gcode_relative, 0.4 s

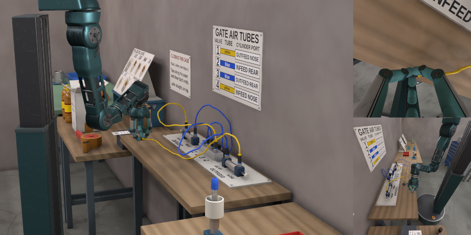R 270 320 48, 8 0 -100, 24 -97 2, 4, tips 0 -5 148, 6 4 149, -16 9 153. Base. Camera 398 -2044 697, 1 97 -23, 100 -1 -1

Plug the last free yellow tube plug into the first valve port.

G91 G1 X33.6 Y-17.2 Z9.6 A-4.4 B-12.9 C7.9 S35.9
